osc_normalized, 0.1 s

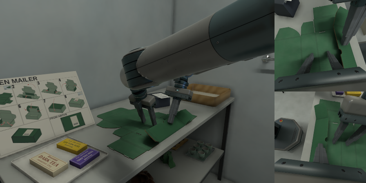R 599 -176 802, 2 43 -90, 100 -1 1, 0. L 702 -137 779, 0 -42 -91, -100 0 -1, 59. Base. Camera 160 586 1161, 63 -74 -24, -76 -65 1

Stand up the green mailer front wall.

[0.002, 0.000, -0.002, 0.000, 0.000, 0.000, 1.00, 0.002, 0.001, -0.002, 0.000, 0.000, 0.000, 0.06, 0.000, 0.000, 0.001]
